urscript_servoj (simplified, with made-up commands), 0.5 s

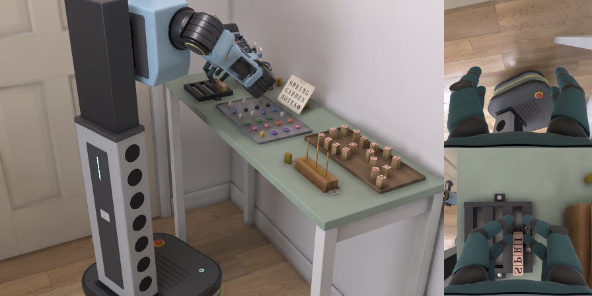R joints 45 11 -61 95 47 -79 86, 452 93 868, 17 43 -89, 94 -35 1, 13, tips 19 -15 131, 19 14 131, -19 15 131, -19 -15 131. L joints 15 48 -102 63 -155 14 45, 145 378 464, 0 0 -100, 87 -49 0, 112, tips 19 66 131, 19 -66 131, -19 -66 131, -19 66 131. Torso joints 695. Base. Camera -978 -1303 1626, 64 61 -47, 69 -73 -1
right: servoj([0.7837, 0.1987, -1.0713, 1.6618, 0.8222, -1.3705, 1.5018])
right: rq_move(226)
right: set_thumb([0.019, -0.015, 0.131])
right: set_index([0.019, 0.014, 0.131])
right: set_middle([-0.019, 0.015, 0.131])
right: set_ring([-0.019, -0.015, 0.131])
left: servoj([0.2671, 0.8411, -1.7841, 1.0951, -2.7096, 0.2526, 0.7801])
left: rq_move(0)
left: set_thumb([0.019, 0.066, 0.131])
left: set_index([0.019, -0.066, 0.131])
left: set_middle([-0.019, -0.066, 0.131])
left: set_ring([-0.019, 0.066, 0.131])
set_torso([0.695])
set_base([0.000, 0.000, 0.0000])

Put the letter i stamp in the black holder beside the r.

right: servoj([0.7874, 0.2000, -1.0683, 1.6683, 0.8252, -1.3786, 1.5046])
right: rq_move(201)
right: set_thumb([0.019, -0.020, 0.131])
right: set_index([0.019, 0.020, 0.131])
right: set_middle([-0.019, 0.015, 0.129])
right: set_ring([-0.019, -0.015, 0.129])
set_base([0.000, 0.000, -0.0001])
